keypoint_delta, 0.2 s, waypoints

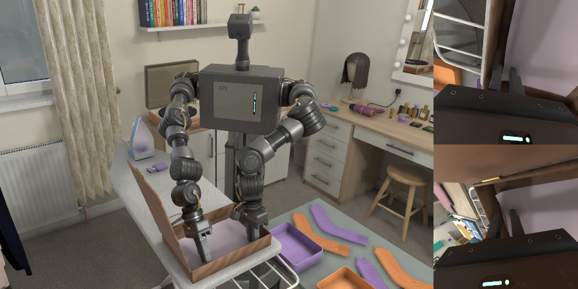R -33 768 778, 31 83 -47, -45 56 69, 20. L 122 776 875, 8 99 -11, -55 14 83, 17. Base. Camera 1680, 0 43 90, 100 0 0

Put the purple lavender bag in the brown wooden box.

R500500500 L500500500 B500500500
